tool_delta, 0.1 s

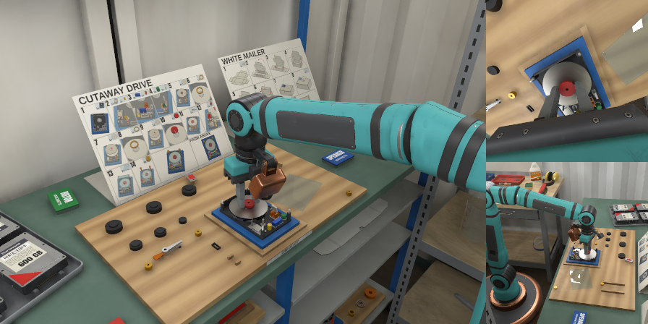R 20 579 805, 0 100 0, 88 0 48, 31. Base. Camera 647, 1 51 86, 100 -1 0

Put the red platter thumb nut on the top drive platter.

R500500502500500500495 B500500500
